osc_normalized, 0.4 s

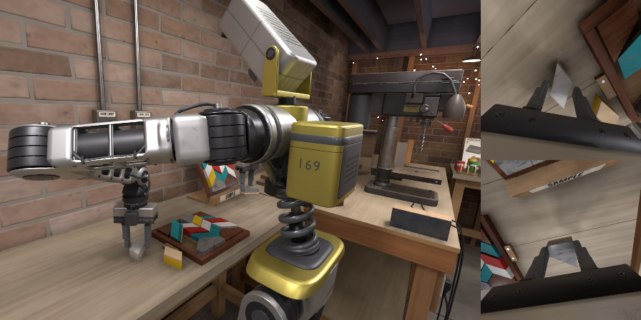R 365 -297 111, 0 0 -100, 1 -100 0, 49. L 391 202 35, 0 0 -100, -76 -65 0, 47. Base. Camera -254 552 439, 60 -77 -20, -78 -62 4

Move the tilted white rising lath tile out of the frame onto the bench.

[0.000, 0.000, 0.000, 0.000, 0.000, 0.000, 0.20, 0.000, 0.001, 0.066, 0.000, 0.000, 0.000, 0.15, 0.000, 0.000, 0.000]
